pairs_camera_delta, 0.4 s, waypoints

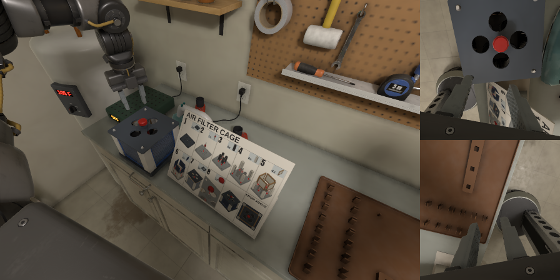R 477 257 294, 0 70 72, -9 71 -69, 30. L -258 -129 674, 0 69 72, 81 -42 41, 50. Base. Head 25 46. Camera 1587, 0 -70 -72

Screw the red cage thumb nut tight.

done
